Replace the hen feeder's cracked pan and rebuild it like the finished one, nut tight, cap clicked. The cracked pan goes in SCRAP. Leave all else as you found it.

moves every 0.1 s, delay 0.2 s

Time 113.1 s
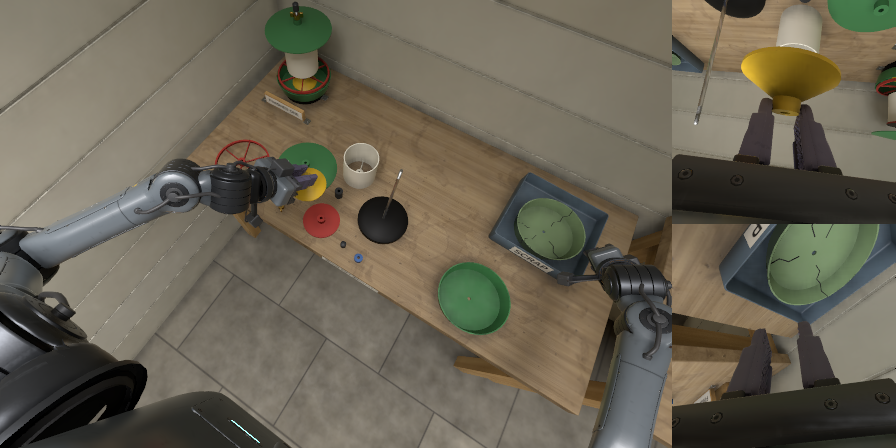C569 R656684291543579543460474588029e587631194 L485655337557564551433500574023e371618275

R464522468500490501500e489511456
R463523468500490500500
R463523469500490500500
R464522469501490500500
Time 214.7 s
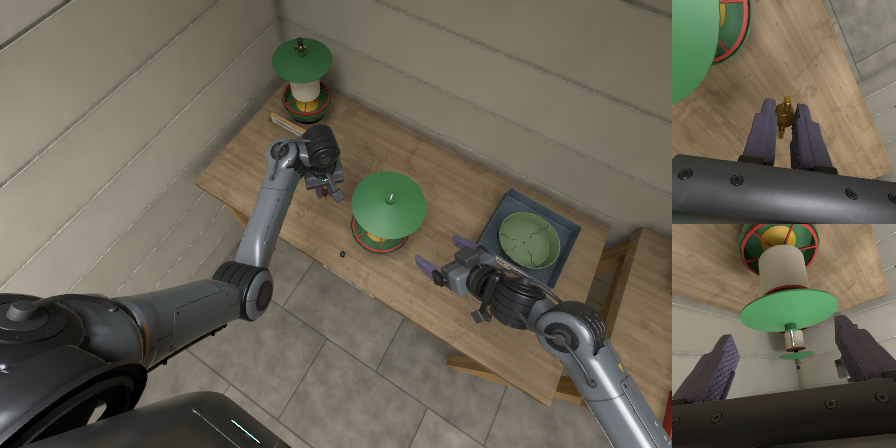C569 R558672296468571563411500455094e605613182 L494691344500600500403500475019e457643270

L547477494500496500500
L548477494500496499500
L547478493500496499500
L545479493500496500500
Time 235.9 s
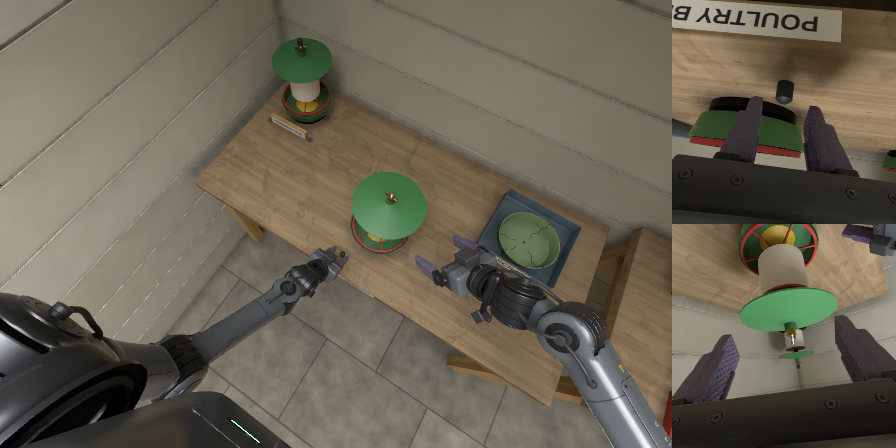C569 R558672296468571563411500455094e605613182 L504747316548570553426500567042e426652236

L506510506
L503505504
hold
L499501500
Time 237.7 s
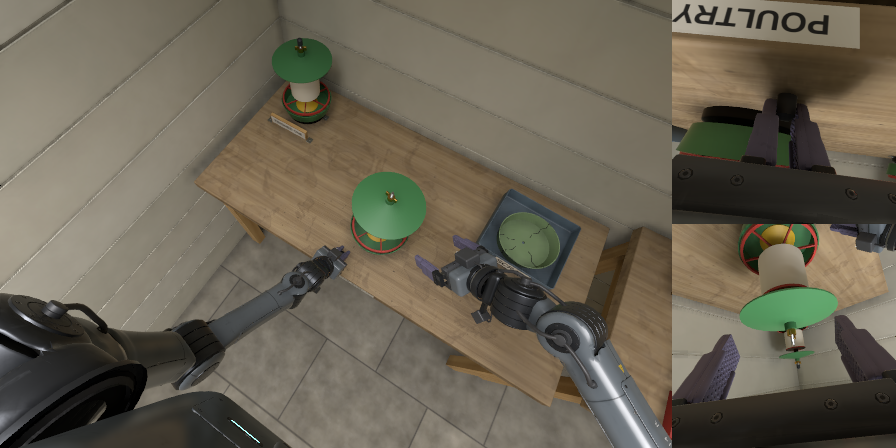C569 R558672296468571563411500455094e605613182 L507751319547571553426500567017e432653242

L503453499
L504449499500501500500
L504447498500502500500
L504446498
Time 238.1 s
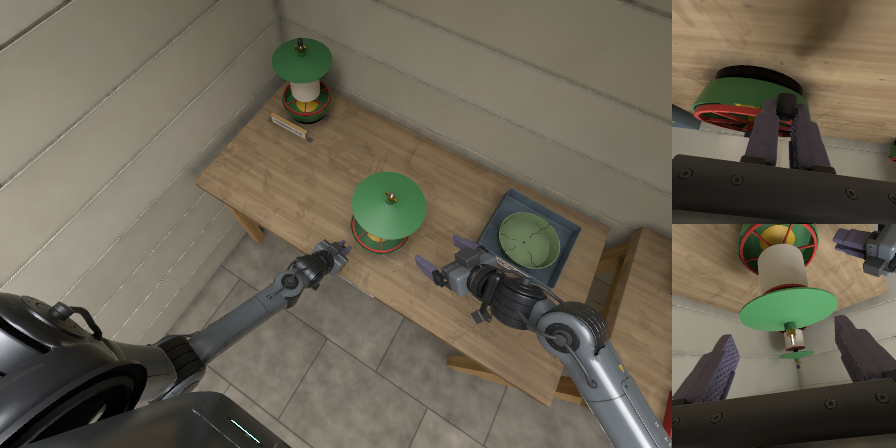C569 R557672296468570563411500455094e605613182 L508733318548571552427500568017e425652235

L504446498500501499500
L505447498500502499500
L506448499
L510448504501502500500
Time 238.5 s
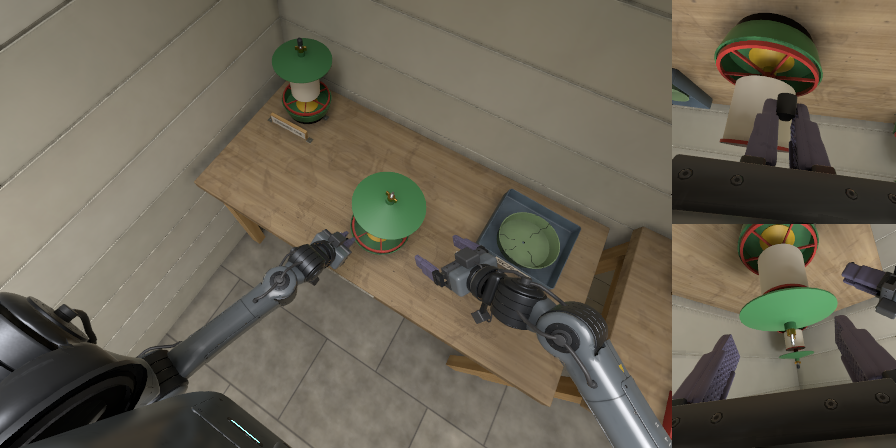C569 R558672296468570563411500455094e605613182 L509709317549571551428500570017e418651230

L516450509
L523456517500502500500
L530463523
L534468528500501500500
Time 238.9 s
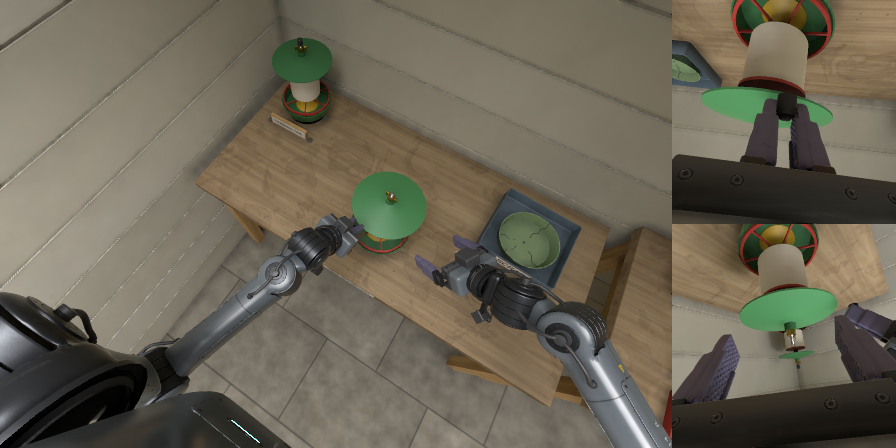C569 R557672296468570563411500455094e605613182 L515687319551570550430500572017e418651231

L536473530500502500500
L536476530
L534479528500501500500
L524494520500501500500
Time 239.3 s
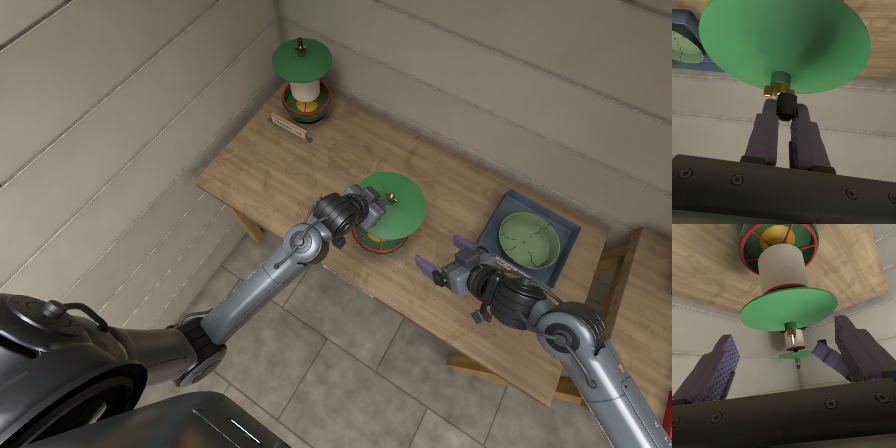C569 R558672296468571563411500455094e605613182 L530674332552571548432500573017e433653244

L512511510
L504513503
hold
hold
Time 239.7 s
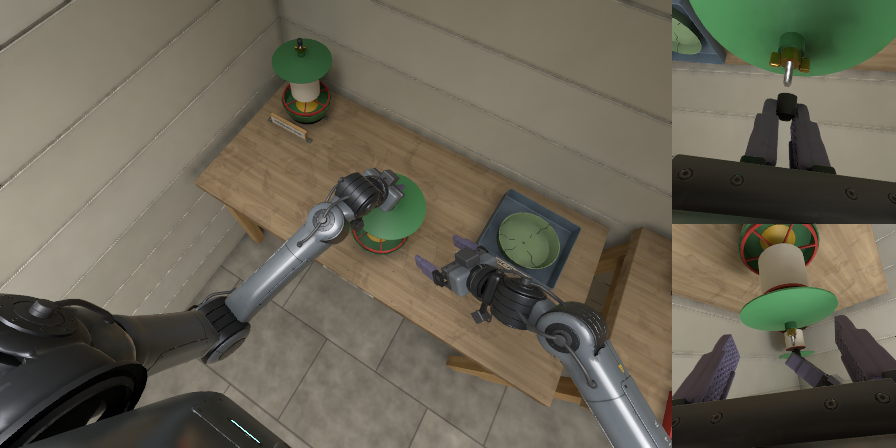C569 R558672296468571563411500455094e605613182 L539673339552571548433500574017e444651253

hold
L500502499
L501503500
L502505501
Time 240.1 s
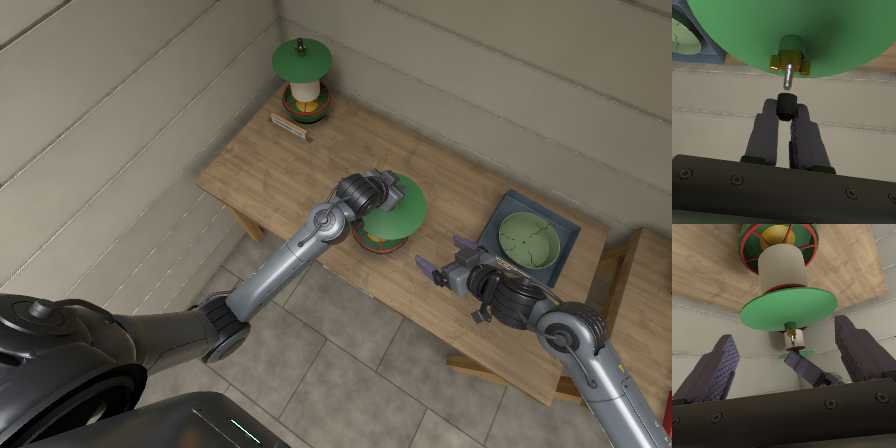C569 R558672296468571563411500455094e605613182 L539674339552571548433500574017e444651253

L502505501
L500503500
L498501499
L499501499
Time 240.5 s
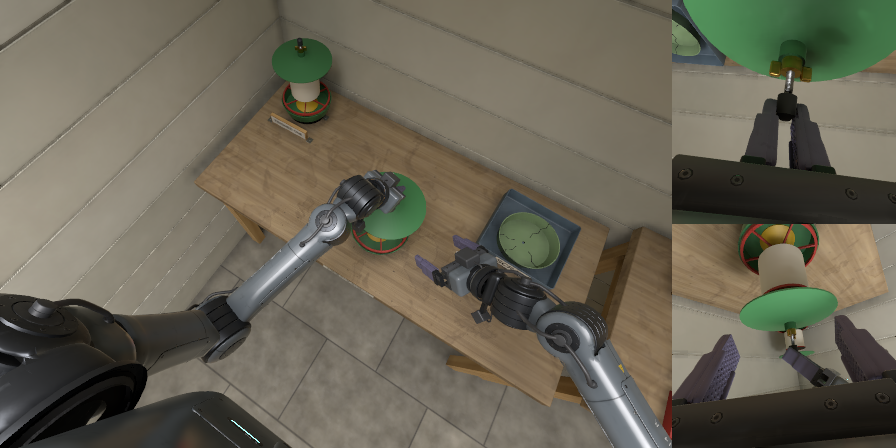C569 R558672296468571563411500455094e605613182 L539675339552571548433500574017e444651253

L501501499
L501503499
L500504501
hold
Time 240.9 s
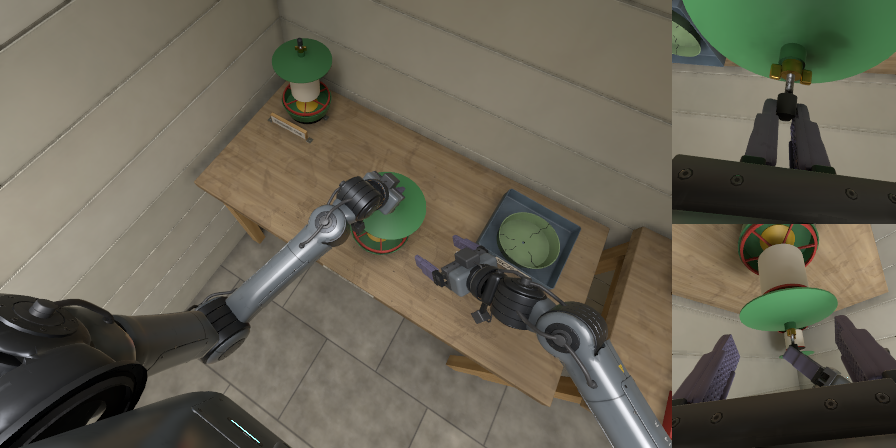C569 R558672296468571563411500455094e605613182 L539676339552571548433500574017e444651253

hold
hold
hold
L500503500
L500507499
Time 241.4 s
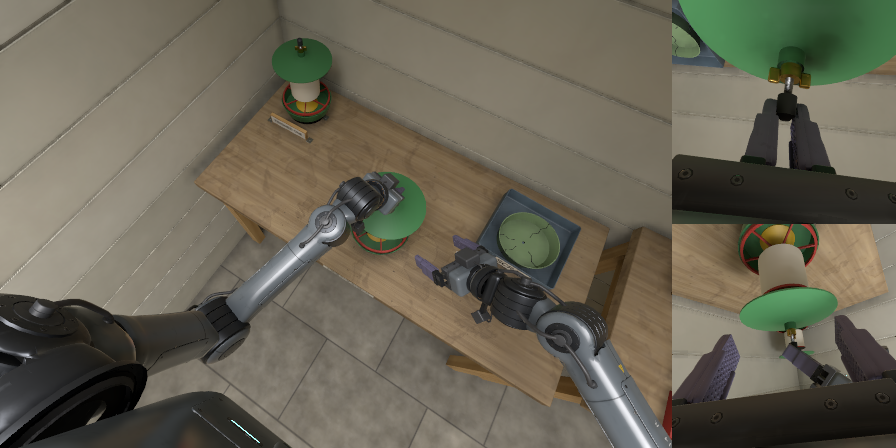C569 R558672296468571563411500455094e605613182 L539677339552571548433500574017e444651253

L499509499
L498512498
L498515498
L498517498
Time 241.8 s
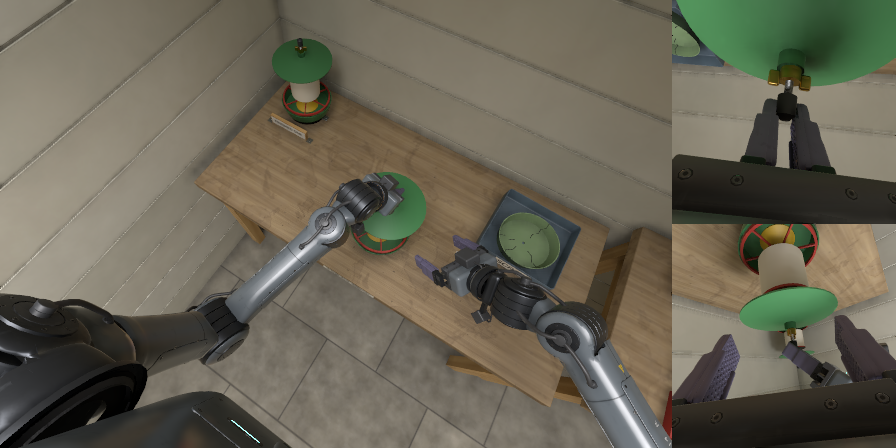C569 R558672296468570563411500455094e605613182 L539678339553570548433500574017e443651252

L498517498
hold
hold
L499509499
L500502500
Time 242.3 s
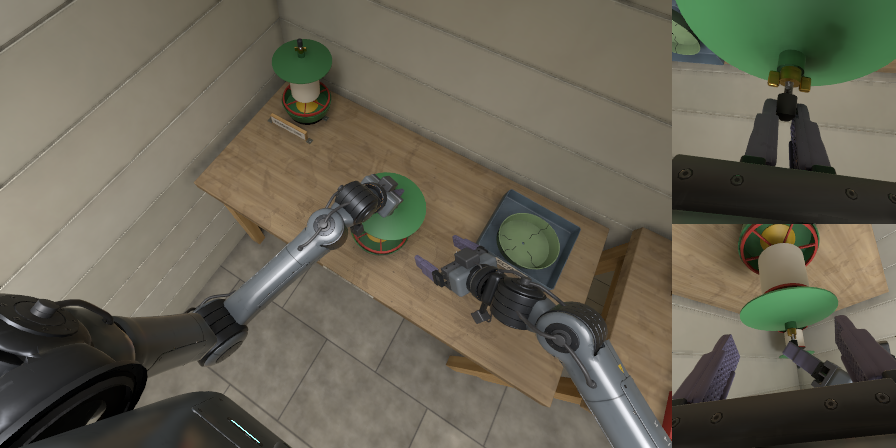C569 R558672296468570563411500455094e605614182 L539678339554569549433500574017e443651252

L500499500
L500498500
L500497500
hold
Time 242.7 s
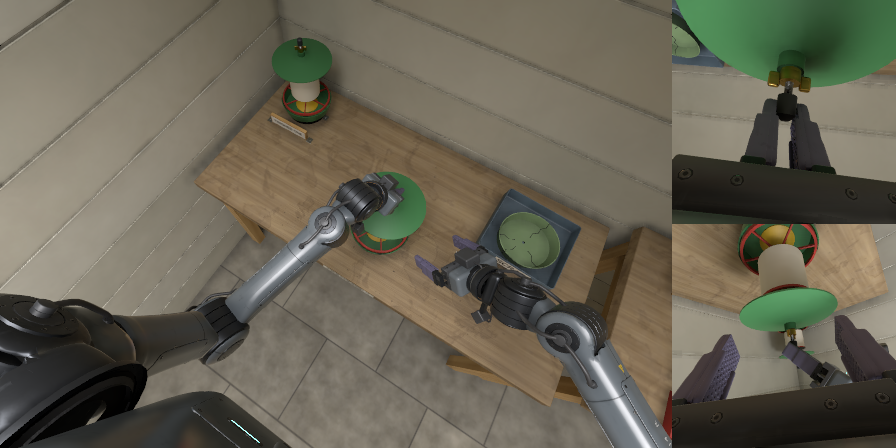C569 R557672296468571563411500455094e605613182 L539678339553570548433500574017e443651253

hold
L500497500500500500538
hold
hold
hold
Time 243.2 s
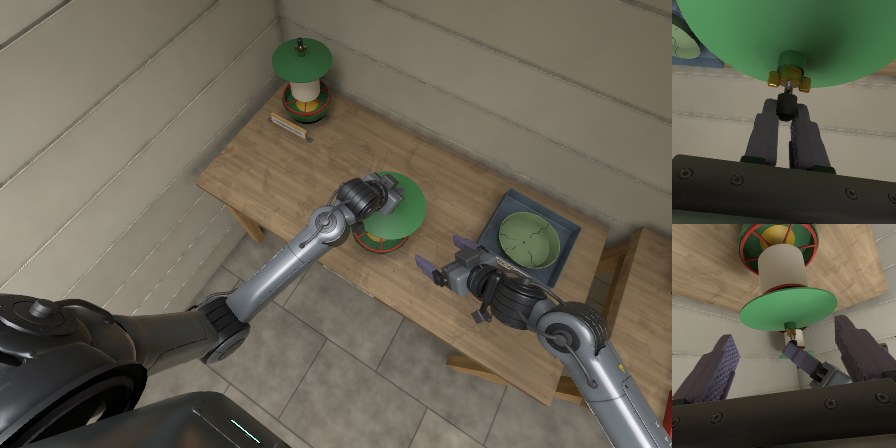C569 R558672296468571563411500455094e605613182 L539678339552571548433500574017e444651253

hold
hold
hold
hold
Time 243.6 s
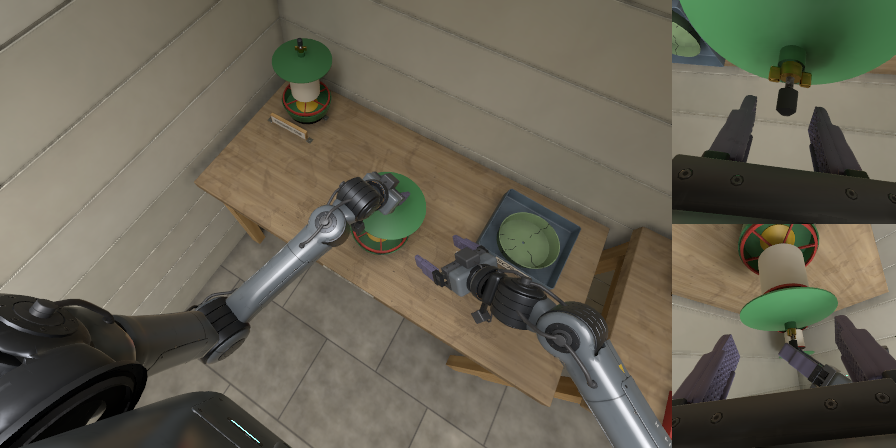C569 R558672296468571563411500455094e605613182 L539677339553570548433500574055e444651253

L496498497
L490493491
L482489484
L477485478
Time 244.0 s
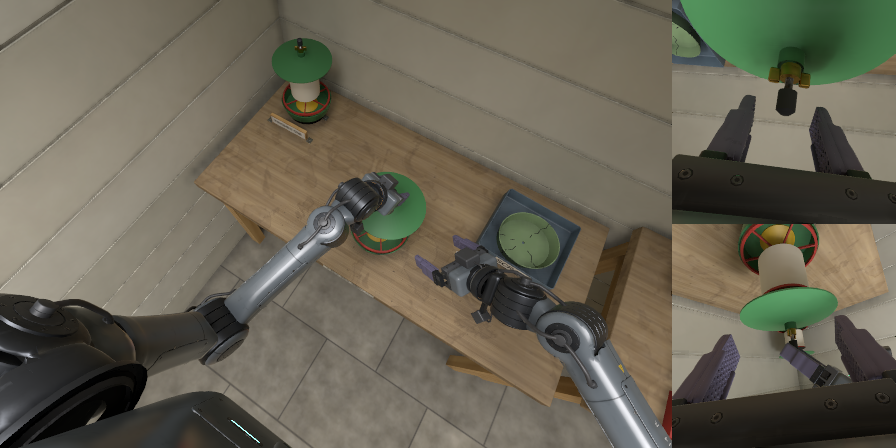C569 R558672296468570563411500455094e605613182 L538676338552570548433500574055e443651252

L474482476
L475482477
L479485481
L484489485
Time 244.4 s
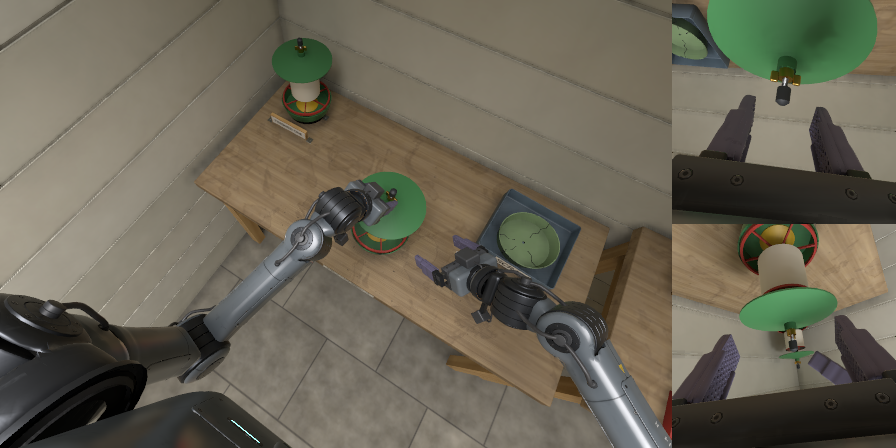C569 R558672296468571563411500455094e605613182 L528669329552570548433500574055e435652245

L490493491
L496497497
hold
hold
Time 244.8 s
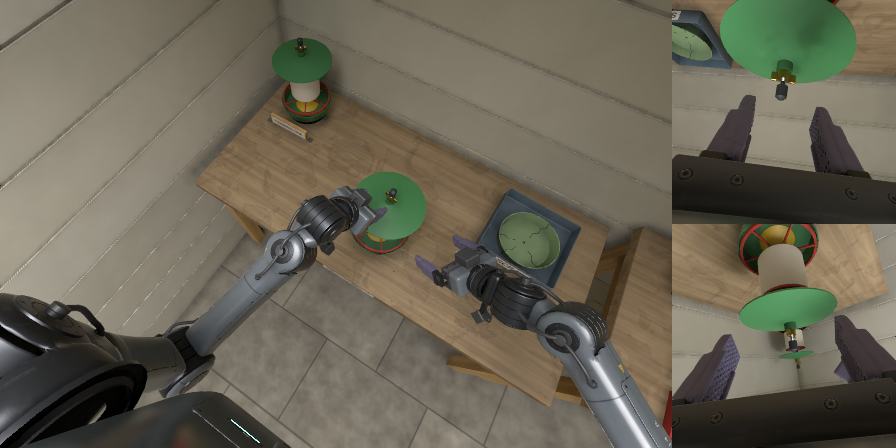C569 R558672296468571563411500455094e605613182 L522665323552571548433500574055e428653240

hold
hold
hold
hold
